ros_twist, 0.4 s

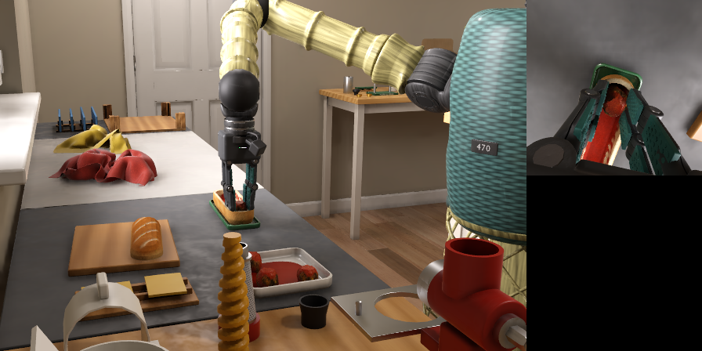R 610 -314 56, 1 -1 -100, 93 -37 1, 27. Base. Camera 1354 694 420, -61 -76 -24, -78 63 0

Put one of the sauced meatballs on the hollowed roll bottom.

twist: {linear: {x: 0.003, y: 0.005, z: 0.010}, angular: {x: 0.00, y: 0.00, z: 0.00}}
gripper: {position: 0.046}
cmd_vel: {linear: {x: 0.000, y: 0.000}, angular: {z: 0.000}}
